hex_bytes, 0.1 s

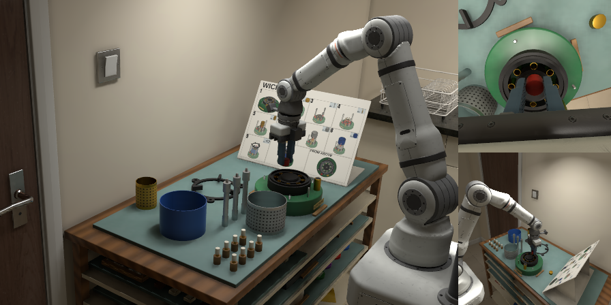R 205 673 1680, 0 100 1, 77 -1 64, 25. Base. Camera 815, 2 36 93, 100 -5 0

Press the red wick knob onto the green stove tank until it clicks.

6DC7E780C800800800E52800800800
